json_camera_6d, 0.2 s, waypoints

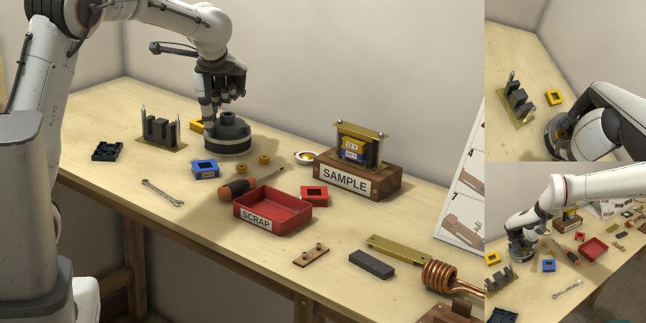R -72 -98 1845, 0 90 44, 15 -44 89, 9, tips 22 45 176, 22 87 178, 9 62 105, -14 57 93, -30 56 84. Base. Camera 799, 1 -90 -43
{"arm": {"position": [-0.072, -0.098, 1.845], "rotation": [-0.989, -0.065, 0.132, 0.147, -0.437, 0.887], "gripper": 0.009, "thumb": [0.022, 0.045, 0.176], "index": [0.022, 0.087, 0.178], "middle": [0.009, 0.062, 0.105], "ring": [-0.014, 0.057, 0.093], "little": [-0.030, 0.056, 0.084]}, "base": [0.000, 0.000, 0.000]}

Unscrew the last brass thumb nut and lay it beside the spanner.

{"arm": {"position": [-0.071, -0.098, 1.845], "rotation": [-0.958, 0.124, -0.260, -0.288, -0.422, 0.860], "gripper": 0.000, "thumb": [0.023, 0.057, 0.173], "index": [0.024, 0.074, 0.174], "middle": [0.009, 0.062, 0.097], "ring": [-0.014, 0.057, 0.086], "little": [-0.029, 0.057, 0.078]}, "base": [0.000, 0.000, -0.001]}
